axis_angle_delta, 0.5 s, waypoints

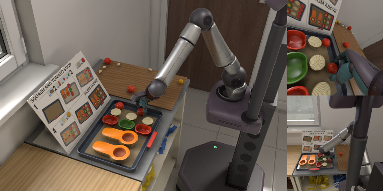R 452 235 38, 0 0 -100, 76 -65 0, 28, tips 15 17 124, 15 77 126, 6 43 73, -10 41 63, -22 40 57. Base. Camera 33 1331 1080, 27 -73 -63, -93 -36 1

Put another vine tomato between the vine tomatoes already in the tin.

position: 5.4 -6.9 5.2; rotation: -0.02 0.01 -1.00 2.3; gripper: 2.8; thumb: 0.0 0.0 0.0; index: 0.0 0.0 0.0; middle: 0.0 0.0 0.1; ring: 0.0 -0.1 0.3; little: 0.1 0.0 0.1
base: 0.0 0.0 0.0
